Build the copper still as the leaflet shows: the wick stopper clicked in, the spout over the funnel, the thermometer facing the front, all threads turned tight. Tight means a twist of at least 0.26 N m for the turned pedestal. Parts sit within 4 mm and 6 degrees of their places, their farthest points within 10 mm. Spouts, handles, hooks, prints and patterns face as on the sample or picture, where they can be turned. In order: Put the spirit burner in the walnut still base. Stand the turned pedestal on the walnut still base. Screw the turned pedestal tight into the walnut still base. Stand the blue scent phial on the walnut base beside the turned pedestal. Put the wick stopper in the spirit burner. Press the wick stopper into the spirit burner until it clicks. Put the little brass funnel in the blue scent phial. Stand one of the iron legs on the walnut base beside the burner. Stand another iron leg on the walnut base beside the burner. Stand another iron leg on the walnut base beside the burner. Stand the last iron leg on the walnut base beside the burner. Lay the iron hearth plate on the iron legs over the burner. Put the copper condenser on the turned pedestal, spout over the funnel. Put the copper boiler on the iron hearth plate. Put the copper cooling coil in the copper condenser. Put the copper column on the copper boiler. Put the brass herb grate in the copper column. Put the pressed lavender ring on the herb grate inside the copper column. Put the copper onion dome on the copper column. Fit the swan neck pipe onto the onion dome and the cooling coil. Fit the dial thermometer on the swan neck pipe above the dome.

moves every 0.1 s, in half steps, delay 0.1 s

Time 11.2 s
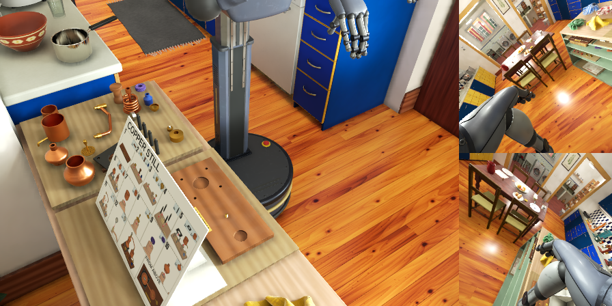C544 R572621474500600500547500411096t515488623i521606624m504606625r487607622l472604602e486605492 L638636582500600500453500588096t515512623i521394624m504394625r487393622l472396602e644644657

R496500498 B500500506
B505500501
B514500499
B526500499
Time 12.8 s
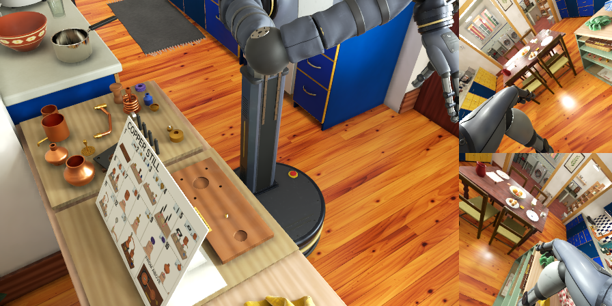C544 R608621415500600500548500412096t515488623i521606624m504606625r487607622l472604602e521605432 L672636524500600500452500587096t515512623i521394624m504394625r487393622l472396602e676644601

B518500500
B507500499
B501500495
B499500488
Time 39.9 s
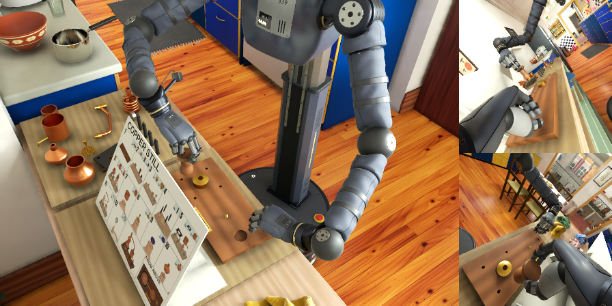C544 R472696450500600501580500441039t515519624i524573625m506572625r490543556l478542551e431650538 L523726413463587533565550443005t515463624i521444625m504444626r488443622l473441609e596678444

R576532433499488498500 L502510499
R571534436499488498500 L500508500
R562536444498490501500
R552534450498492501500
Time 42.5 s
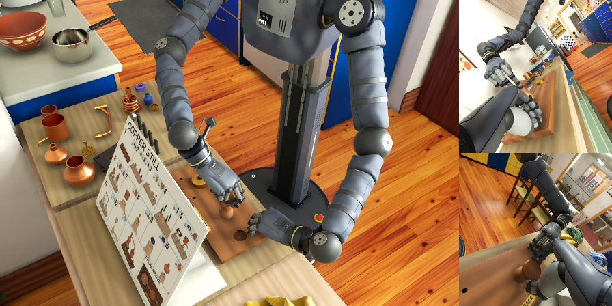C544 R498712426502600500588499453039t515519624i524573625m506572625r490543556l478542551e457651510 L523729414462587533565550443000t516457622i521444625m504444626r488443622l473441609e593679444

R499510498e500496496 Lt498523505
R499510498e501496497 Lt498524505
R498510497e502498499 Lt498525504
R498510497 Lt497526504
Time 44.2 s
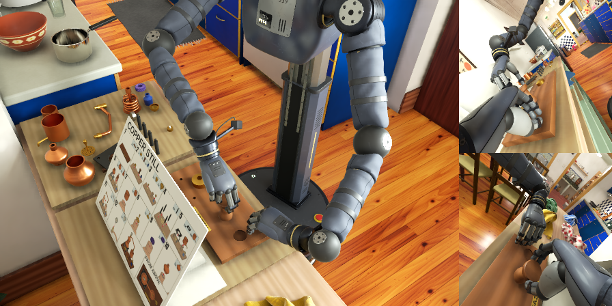C544 R498714426501600500545500411039t514518624i524572625m506572625r490543556l478542551e449649514 L522728414462586533565550443002t515460624i521444625m504444626r488443622l473441609e593679444

R499510498503566501500
R501510497503576501500 Lt497530503
R501510497503586501500 L501526502t497530503
R501510497503592501500
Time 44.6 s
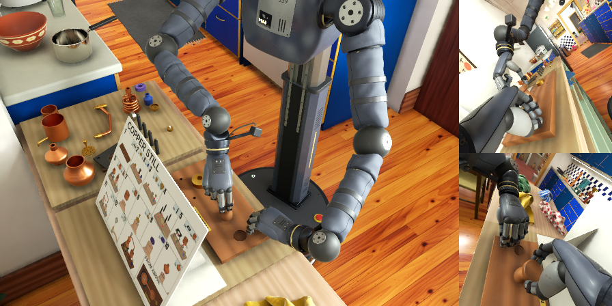C544 R498714426502600500495500400039t515518624i524573625m506572625r490543556l478542551e451652515 L522728414462587533565550443002t515461623i521444625m504444626r488443622l473441609e593679444

R501510497503596501500
R501508497503596501500
R501508497503596501500
R502508496503588501500
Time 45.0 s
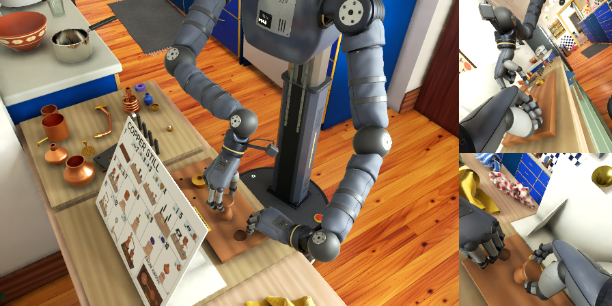C544 R498714426502600500432501427039t515518624i524572625m506572625r490543556l478542551e464660511 L522728414462587533565550442002t516461623i521444625m504444626r488443622l473441609e593679444

R502508496503556501500
hold
Lt497531504
hold
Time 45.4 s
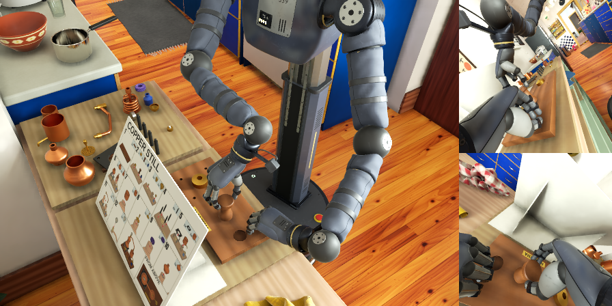C544 R498714426501600500412501453039t514519624i524573625m506573625r490543556l478542551e476661506 L522728414462587533565550442002t516461623i521444625m504444626r488443622l473441609e593679444

Rt504518496i498490498m500492498e500494496
R501510495503500501500t501506499i499497499m500497499
Rt500499500i500501500m500501500e502492492
R501510495503498501500t500498500i500502500m500502500
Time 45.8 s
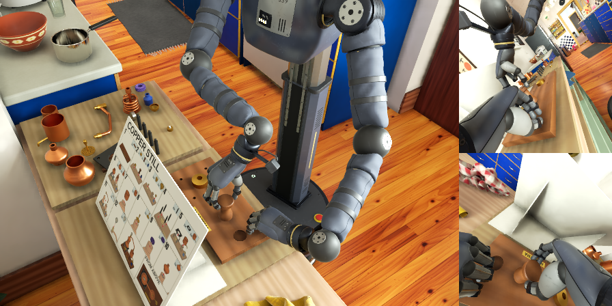C544 R498714426500600500412500453040t514518624i524573625m506573625r490543556l478542551e476660506 L522728414462587533565550443003t516461624i521444625m504444626r488443622l473441609e593678444

R501510495500492500500t500497500i500503500m500503500
R501508495500472500500t500496500i500504500m500504500 Lt496530502
R500504496502448499500t500497500i500504500m501505500r500498504l500499501 Lt496531502
R497502495501424497500t501499500l501498505e426490528
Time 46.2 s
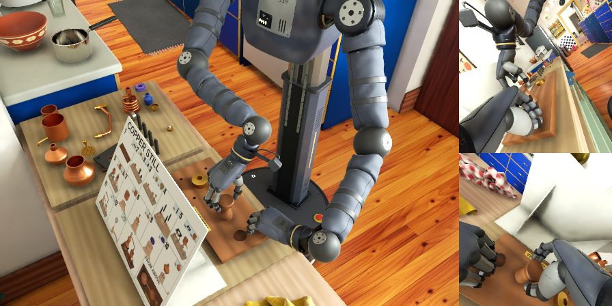C544 R498715426500600501420500440048t514514624i524577625m506578625r490543556l478541551e473659506 L522729414462586533565550443002t516460623i521444625m504444626r488443622l473441609e593679444

R496502498501410497500m500501500r500498507l500499504
R496502498499404498500r500500504l500499503
R500502496499402498500r500500504l500500502e432472527
R500502496499406498500r500500502 L501526502t496530504
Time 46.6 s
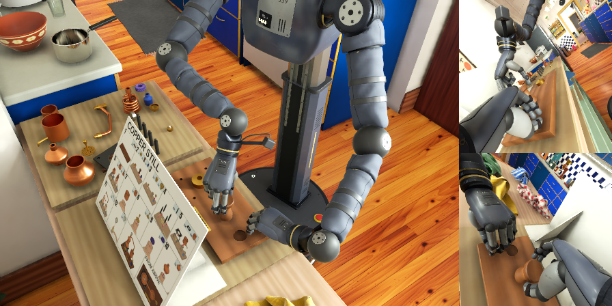C544 R498715426500600501475501403051t515514624i524579625m506580625r490541563l478540556e458657513 L522729414462586533565550443003t515461622i521444625m504444626r488443622l473441609e593679444

R498502497501412497500r500500502l501500502
R498502497501422497500r500500502
R496500493499432498500l500500502
R496502493499438498500r500499501l500500502
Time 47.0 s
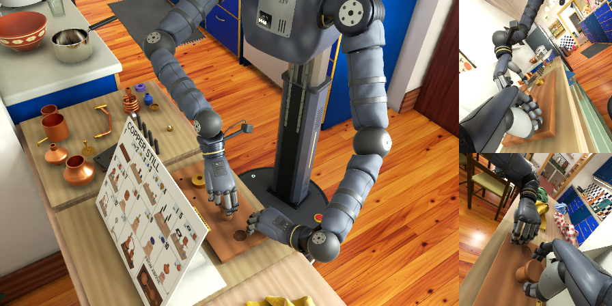C544 R498715426500600501537501407051t515514624i524579625m506579625r490541565l479539558e449650515 L522729414462586533565550443003t516461622i521444625m504444626r488443622l473441609e593679444

R499502494501440497500 Lt496530505
R500502496500440500500 Lt496529505
R500504496500436500500
R498504497502430499500e548500467
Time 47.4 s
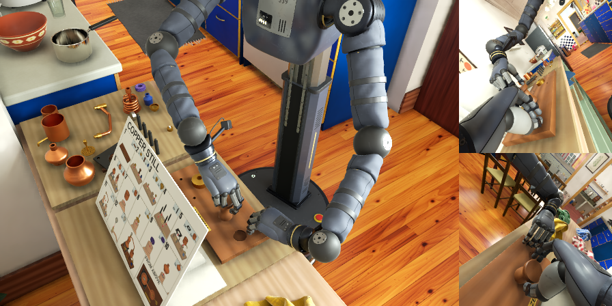C544 R498715426500600501574501432051t515514624i524579625m506579625r490540566l478539560e452649512 L522728414462587533565550443001t516460625i521444625m504444626r488443622l473441609e593679444

R500502496499430498500 Lt496530502
R499502494499456498500 L500528504
R500504496500484500500 L500526504
Lt496531503
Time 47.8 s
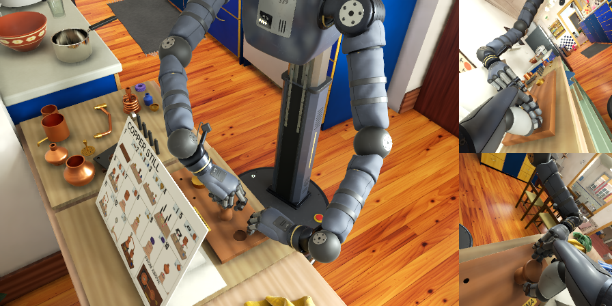C544 R498715426501600501594499466051t515514624i524579625m506579625r490540566l478539560e462649506 L522729414462586533565550443001t515459623i521444625m504444626r488443622l473441609e593679444

hold
hold
hold
R499504494
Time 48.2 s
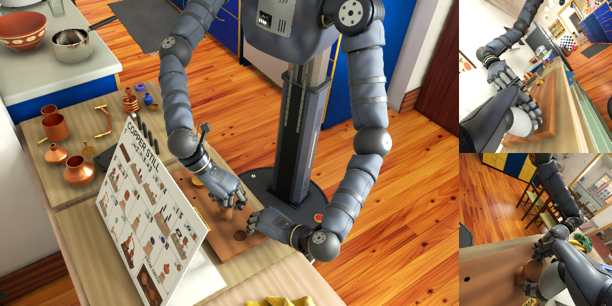C544 R498715426500600500594500466051t515514624i524579625m506579625r490540566l478539560e462649505 L522729414462587533565550442003t515461623i521444625m504444626r488443622l473441609e593679444

R498506492
hold
R499504494
hold
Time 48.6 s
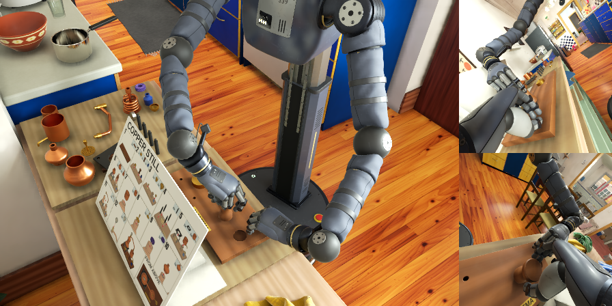C544 R498716425500600500594500466051t515514624i524579625m506579625r490540566l478539560e463649505 L522729414462586533565550443002t515461623i521444625m504444626r488443622l473441609e593679444

hold
Rt500504500i500497500m500497500
R500502496500504500500t500505500i500495500m500495500 Lt497530504
R498502497500522500500t500505500i500495500
R498504497503542501500t500499500i500495500m500496500e457496526
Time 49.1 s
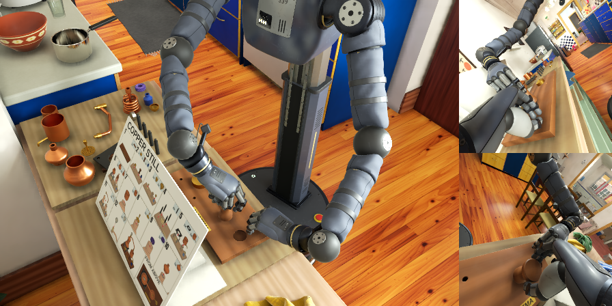C544 R498715425500600500594500465046t515515624i524577625m506577625r490540566l478539560e463649505 L522729414462586533565550443002t515461623i521444625m504444626r488443622l473441609e593679444

R498504497503558501500i500495500m500496500
R501502497500566500500t501499500i500501500m500496500
R501502497499564498500m500496500
R500502496499560498500i500502500m500496500
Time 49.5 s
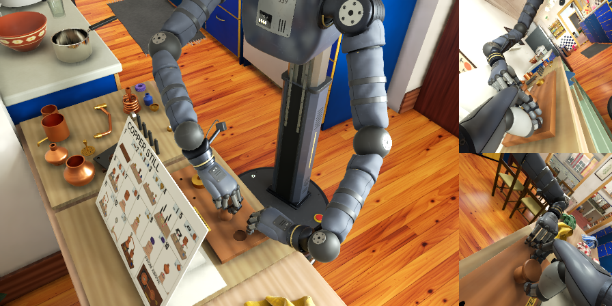C544 R498716425499600501573501431043t514514624i524573625m506572625r490540566l478539560e453647511 L522728414462586533565550443003t515461623i521444625m504444626r488443622l473441609e593679444

R500504496502558499500t501506500i500497500m500499500
R501502497502558499500t502516498i499492499m500496498r500500498l501500498
R501504497502566499500t503524496i499488498m500492497r500500497
R501504495502574499500t504524495m500490496r500500497l501500497
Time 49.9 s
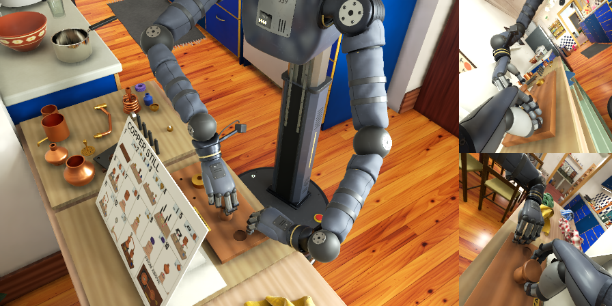C544 R498716425500600500537500407041t513515624i524572625m506571625r490540566l479539559e449644512 L522728414462586533565550443003t516461623i521444625m504444626r488443622l473441609e593679444

R503502493501586502500t504525495i499488497m500488496r500500497
R503502493501596502500r500500497l501500498e552554490 Lt497529503
R503502493500602500500t505525495r500500497l500500498
R503502493500602500500t507525495r500500497l500500498
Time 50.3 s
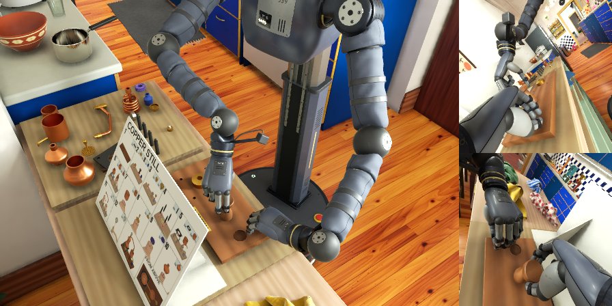C544 R497716425500600501476501403039t512516624i524571625m506570625r490540562l479540556e454651512 L522728414462587533565550442003t516461624i521444625m504444626r488443622l473441609e593679444

R505502492501602502500
R505502492503596501500i498490498r500501497l500501498 Lt497528504
R505502492503562501500
Lt497527504
